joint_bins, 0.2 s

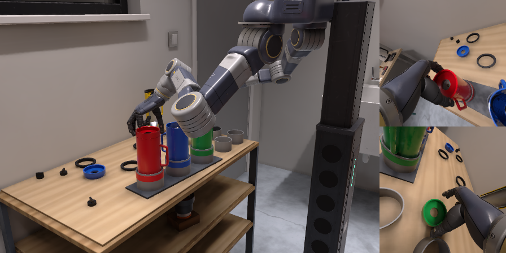R joints 42 54 -89 58 92 -50 -61, 551 -162 69, 0 0 -100, 43 90 0, 96, tips 15 -12 123, 23 104 125, 6 106 125, -10 40 66, -21 40 60. L joints 72 58 -93 115 23 -94 78, 446 313 229, 0 -1 -100, -75 -66 1, 82, tips 15 3 125, 24 -93 125, 6 -94 125, -10 -40 66, -22 -39 59. Torso joints 670. Base. Camera -345 1141 615, 56 -77 -31, -81 -59 -1

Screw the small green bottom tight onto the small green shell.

128 128 128 128 128 128 128 255 128 128 128 128 128 128 128 128 128 128 128 128 128 128 128 128 128 128 128 128 128 128 170 130 104 120 127 141 126 128 142 125 128 128 126 129 127 126 128 128 128 128
